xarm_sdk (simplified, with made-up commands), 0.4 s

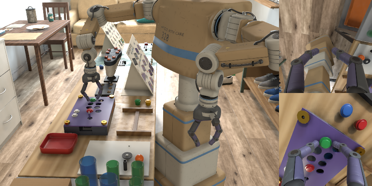R 357 -349 72, 0 -2 -100, -100 8 -1, 34, tips 0 -25 146, 0 25 147. L 246 368 162, 0 0 -100, 93 -37 0, 32, tips 0 24 146, 0 -24 147. Base. Camera 871 969 749, -47 -77 -43, -85 53 -2
right.set_servo_cartesian([357.4, -349.4, 72.5, -179.7, -1.2, -94.9])
right.set_gripper_position(229)
right.move_thumb(0.0, -25.4, 145.9)
right.move_index(0.0, 25.2, 146.5)
left.set_servo_cartesian([246.1, 367.9, 162.3, 179.9, -0.2, 68.0])
left.set_gripper_position(214)
left.move_thumb(0.0, 24.2, 146.1)
left.move_index(0.0, -24.2, 146.6)
base.move(0.0, 0.0, 0.0)

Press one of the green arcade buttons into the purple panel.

right.set_servo_cartesian([357.7, -348.8, 81.2, -179.7, -1.2, -94.9])
right.set_gripper_position(253)
right.move_thumb(0.0, -26.5, 145.9)
right.move_index(0.0, 26.7, 146.5)
left.set_servo_cartesian([246.2, 368.0, 162.2, 180.0, -0.2, 68.0])
left.set_gripper_position(217)
left.move_index(0.0, -24.6, 146.5)
base.move(0.0, 0.2, 0.0)
